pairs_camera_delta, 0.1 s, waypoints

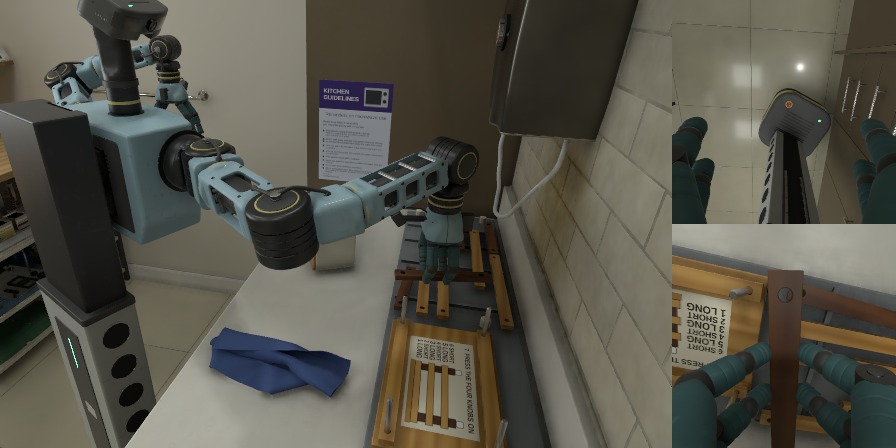R 185 91 830, -2 89 46, 0 -46 89, 16, tips 19 -15 130, 19 16 130, -19 16 131, -19 -16 130. L -466 -276 1297, -2 90 44, 99 10 -14, 112, tips 19 66 131, 19 -66 131, -19 -66 131, -19 66 131. Base. Camera 563, 2 -89 -45

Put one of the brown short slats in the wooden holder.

R: position x=-3 y=+29 z=-45 rotation rx=-0.7 ry=+10.0 rz=+5.2 grip=-15 thumb thumb_x=+0 thumb_y=+16 thumb_z=-7 index index_x=+0 index_y=-28 index_z=-15 middle middle_x=+0 middle_y=-29 middle_z=-16 ring ring_x=+0 ring_y=+27 ring_z=-14 | L: position x=+0 y=+0 z=+0 | base forward=+0 left=+0 turn_left=+0.0
